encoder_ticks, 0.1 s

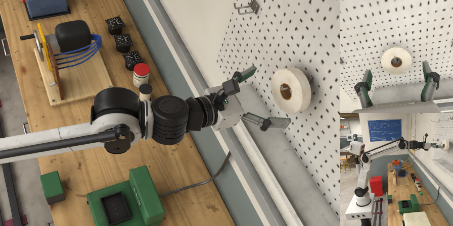R joints 19 19 70 76 19 -76, 878 -206 829, 100 0 -8, 0 -100 0, 126. Torso joints 394. Camera 405 -561 1484, 30 48 -82, 92 -38 11
2264,2264,2850,2907,2269,1181,126,394

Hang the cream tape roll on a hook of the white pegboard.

2285,2172,2876,2914,2291,1173,126,394
